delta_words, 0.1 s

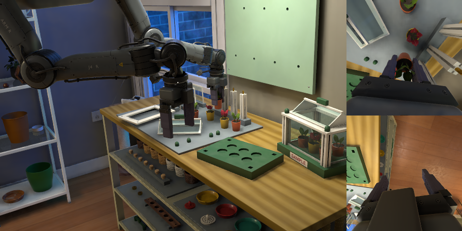R -12 379 1009, 0 100 0, -59 0 -81, 94. L 169 524 1703, 0 100 1, 68 -1 73, 40. Base. Camera 643, -2 32 95, 100 7 0

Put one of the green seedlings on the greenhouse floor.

R right 0 L right 3 up 22 near 27 ccw 7 close 4 B500500500
